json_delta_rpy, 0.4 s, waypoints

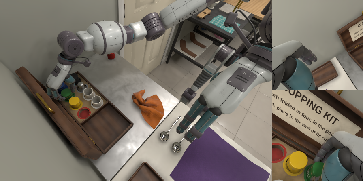R 863 -530 70, -1 1 -100, 100 0 -1, 39, tips 21 28 153, 30 86 155, 5 89 155. L 682 -28 342, 0 0 -100, -100 0 0, 119, tips 22 14 152, 30 -130 154, 6 -130 154. Base. Camera 931 -65 674, -45 -32 -83, -68 73 8

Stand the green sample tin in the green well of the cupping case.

{"right": {"position": {"x": -0.2, "y": 0.0, "z": -7.4}, "rotation": {"roll": -0.5, "pitch": -0.4, "yaw": -0.1}, "grip": 0.21, "thumb": {"thumb_x": 0.0, "thumb_y": 13.9, "thumb_z": -2.9}, "index": {"index_x": 0.0, "index_y": -6.8, "index_z": -2.0}, "middle": {"middle_x": 0.7, "middle_y": -6.3, "middle_z": -1.8}}, "left": {"position": {"x": 0.2, "y": 0.1, "z": -0.3}}, "base": {"forward": -0.2, "left": -0.3, "turn_left": 0.0}}
